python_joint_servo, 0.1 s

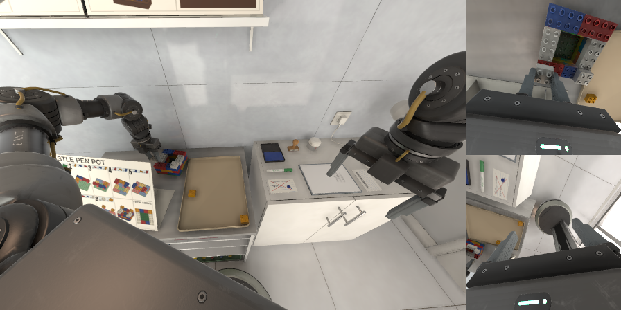R joints 135 24 -102 128 -68 36 -133, 381 -145 404, 0 0 -100, -51 -86 0, 110. L joints 100 69 -123 84 -67 6 -60, 447 596 112, 0 0 -100, 25 -97 0, 30. Torso joints 751. Base. Camera 124 32 687, 63 27 -73, 39 -92 0
right.servo_j([2.362, 0.420, -1.789, 2.239, -1.190, 0.633, -2.320])
right.gripper.move(0.110)
left.servo_j([1.743, 1.205, -2.151, 1.468, -1.162, 0.100, -1.054])
left.gripper.move(0.030)
torso.move(0.751)
base.move(0.000, 0.000, 0.000)

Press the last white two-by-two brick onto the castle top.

left.servo_j([1.744, 1.206, -2.150, 1.469, -1.162, 0.099, -1.053])
left.gripper.move(0.019)
